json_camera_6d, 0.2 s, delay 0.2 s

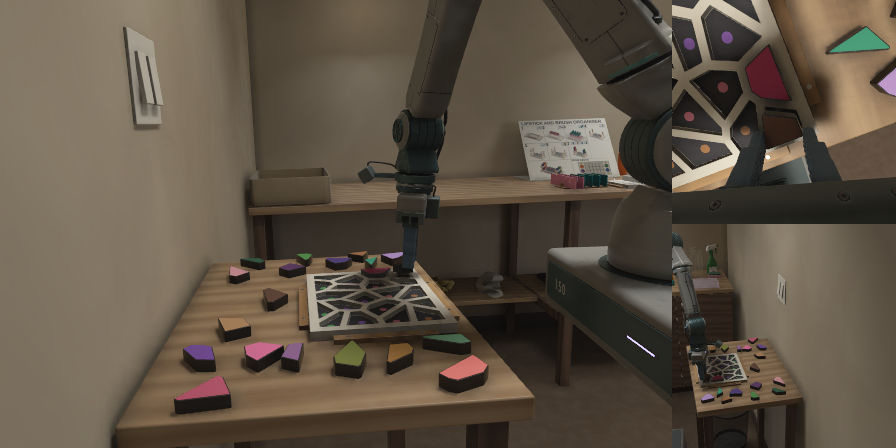R 132 60 901, -4 98 22, 23 -20 95, 36. Base. Camera 288, -3 -98 -20
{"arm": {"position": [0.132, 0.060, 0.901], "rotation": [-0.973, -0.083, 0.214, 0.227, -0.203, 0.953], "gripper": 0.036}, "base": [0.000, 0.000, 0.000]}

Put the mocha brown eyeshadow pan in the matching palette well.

{"arm": {"position": [0.132, 0.064, 0.903], "rotation": [-0.973, -0.084, 0.214, 0.226, -0.203, 0.953], "gripper": 0.030}, "base": [0.000, 0.000, 0.000]}
